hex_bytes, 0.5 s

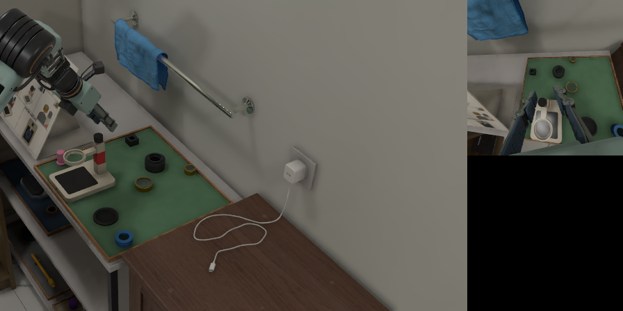R -251 986 1389, 33 83 46, 82 0 -58, 42. Base. Camera 1933, 6 61 79, 100 -9 0

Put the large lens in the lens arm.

8DFC569C279A81C88E85F800800800
